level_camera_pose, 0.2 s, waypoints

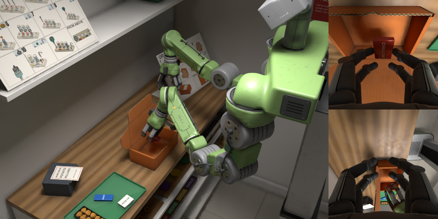R 23 888 1446, -3 99 -14, 87 -4 -49, 24, tips 19 -20 147, 18 20 147, -18 20 147, -18 -20 147. L -63 984 1230, -33 93 19, -52 0 -86, 36, tips 18 26 147, 18 -26 147, -18 -20 145, -18 20 145. Base. Camera 1961, 0 57 82, 100 0 0
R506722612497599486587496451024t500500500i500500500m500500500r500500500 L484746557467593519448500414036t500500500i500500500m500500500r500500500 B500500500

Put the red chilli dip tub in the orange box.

L491747568467593518450500413021t500496499i500506499
